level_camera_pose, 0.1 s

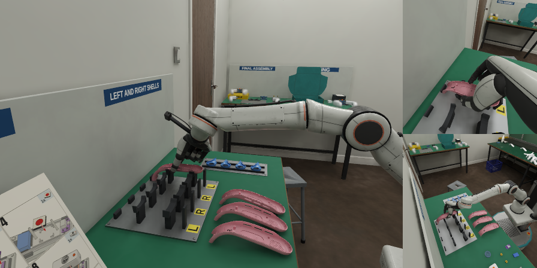R -89 395 902, -45 88 12, 23 -1 97, 27, tips 22 34 177, 21 101 178, 9 64 89, -14 61 80, -31 59 72. Base. Camera 476, 0 29 96, 100 -1 0
R478599476455588512523499597027t500500500i500500500m500500500r500500500l500500500 B500500500

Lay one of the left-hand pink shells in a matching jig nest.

R478599476455588512523499597031t500497500i500503500r500500499l501500500
